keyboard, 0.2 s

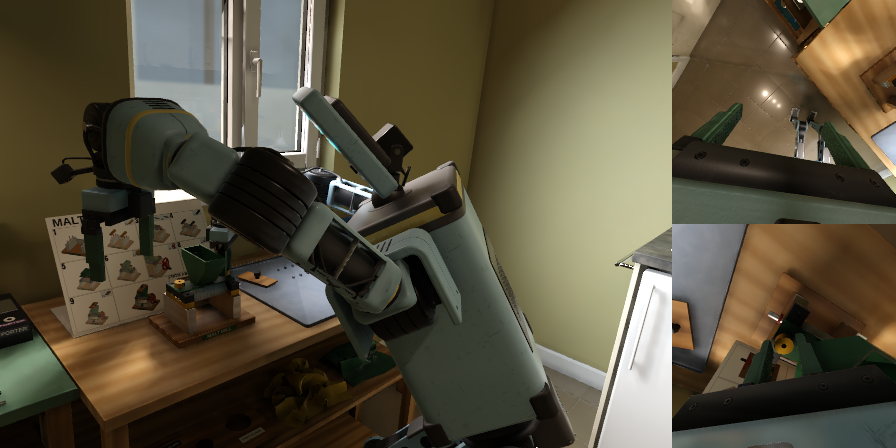R -262 485 1191, 0 100 0, -5 0 -100, 32. L -317 289 719, 0 100 0, 23 0 97, 110. Base. Camera 627, 2 28 96, 100 -7 0

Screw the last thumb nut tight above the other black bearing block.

R> q1 x8
